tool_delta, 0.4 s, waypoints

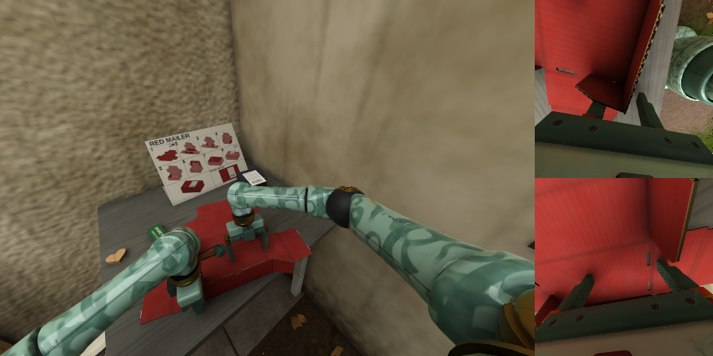R -60 540 365, 10 97 -22, 91 0 41, 110. L -184 530 217, 0 100 -2, 42 -2 -91, 47. Base. Head -26 34. Camera 557, 0 56 83, 100 0 0

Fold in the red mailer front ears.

R500499505500499499501 L535505500500500501465 B500500500
